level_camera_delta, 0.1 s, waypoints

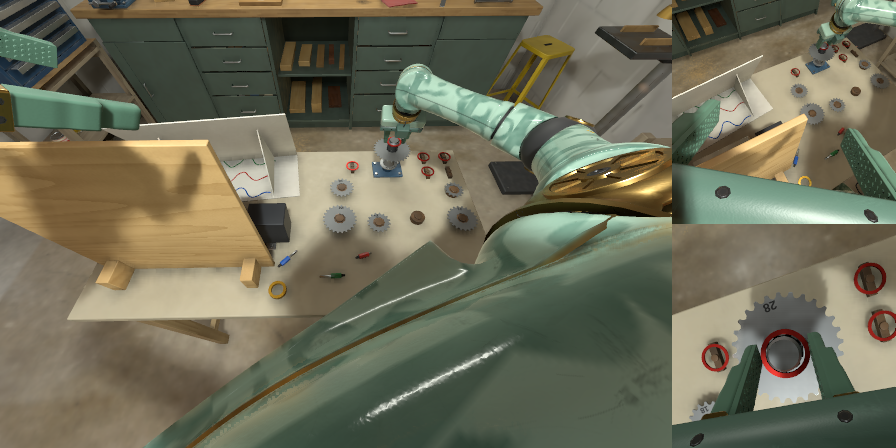R 178 486 608, 3 93 36, 100 0 -8, 43. L -227 114 218, 38 61 69, 80 15 -58, 110. Base. Camera 620, 0 85 53, 100 0 0

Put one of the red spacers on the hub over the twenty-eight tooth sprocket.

R500508500500500500490 L500500500 B500500500
